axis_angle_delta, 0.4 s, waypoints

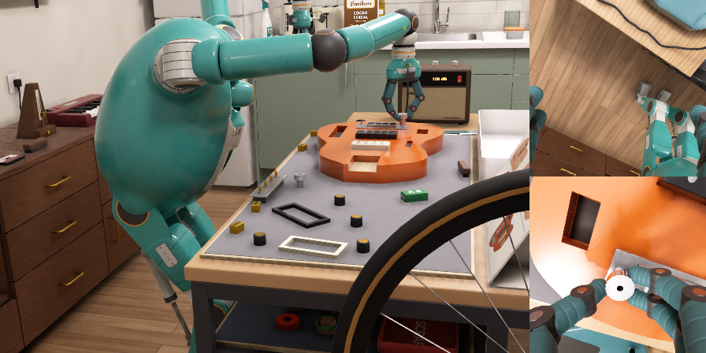R 585 15 950, 1 1 -100, -97 -24 -1, 16, tips 0 -17 146, 12 17 147, -12 15 146. L 289 452 1055, 0 0 -100, 34 -94 0, 126, tips 0 75 145, 12 -74 147, -12 -74 147. Base. Camera 468 -1771 1324, -14 95 -29, 99 13 -4

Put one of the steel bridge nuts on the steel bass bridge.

right position: 0.0 0.0 -0.2; rotation: -0.72 0.65 -0.22 0.5; gripper: 0.0; thumb: 0.0 1.2 -0.5; index: 0.0 -1.1 -0.4; middle: 0.0 -0.6 -0.2
left position: 0.0 0.0 0.0; rotation: -0.30 -0.31 -0.90 0.1
base: 0.0 0.0 0.1
